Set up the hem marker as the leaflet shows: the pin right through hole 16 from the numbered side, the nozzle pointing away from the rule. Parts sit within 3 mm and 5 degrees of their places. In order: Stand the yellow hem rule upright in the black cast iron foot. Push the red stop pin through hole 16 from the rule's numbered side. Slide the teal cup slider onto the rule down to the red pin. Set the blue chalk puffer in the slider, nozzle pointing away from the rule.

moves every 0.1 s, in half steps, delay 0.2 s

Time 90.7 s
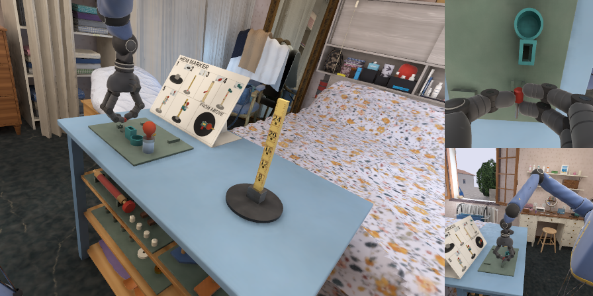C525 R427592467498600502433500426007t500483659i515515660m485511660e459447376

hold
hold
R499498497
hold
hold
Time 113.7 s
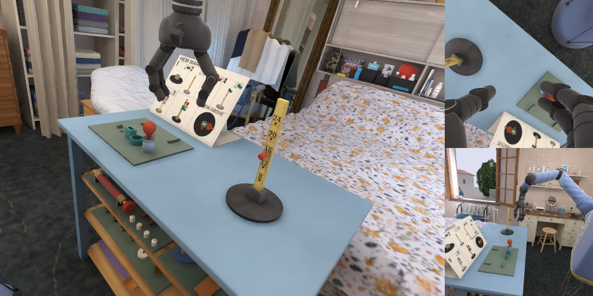C525 R483542401502599512401500512072t500450677i515545678m485544678e476431282

R445516564502470501500e505506561
R445520562502470501500t500503500i500498500m500498500e506508563
R447524562502470501500t500502500i500500499m500501500e505510565
R449528563500472500500i500501500m500501500
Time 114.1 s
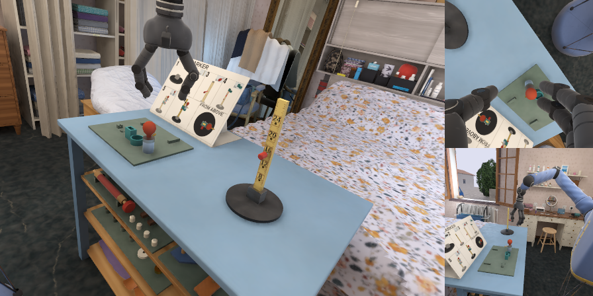C525 R470545415499599512401500490067t500454677i515543678m485543678e476430296

R450534561502472501500i500501500m500501500
R452538560502470501500
R455544559502470501500e503522571
R457550557502470501500e501522570
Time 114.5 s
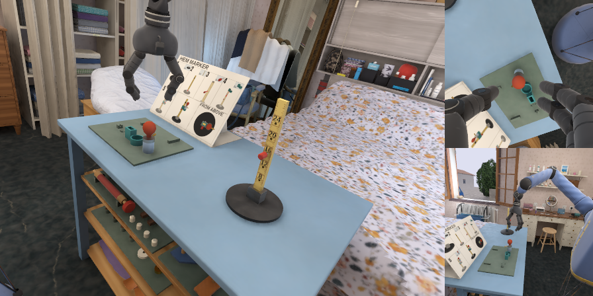C525 R460553428496599512405500468066t500455677i515543678m485543678e477432312

R462556550502470501500
R464562545502470501500
R470568538503472499500
R476572532503472499500
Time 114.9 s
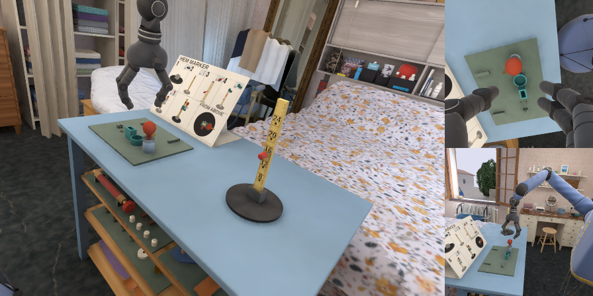C525 R451565440492599510415499447066t500455677i515543678m485543678e477436328

R484568522501474498500e507538547
R489562513500478500500e504530537
R493546508502484501500
R494530504502490501500
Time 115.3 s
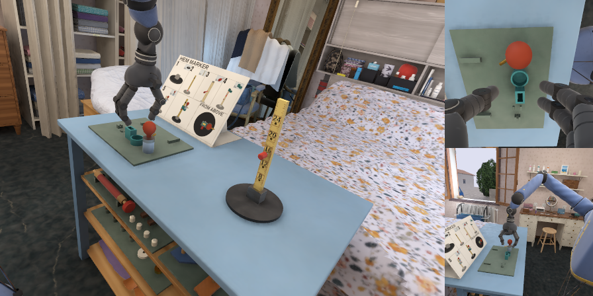C525 R447580446491599509428499431066t500455677i515543678m485543678e478444341

R497514501
hold
hold
R497512501501500498500t500503500i500498500m500497500
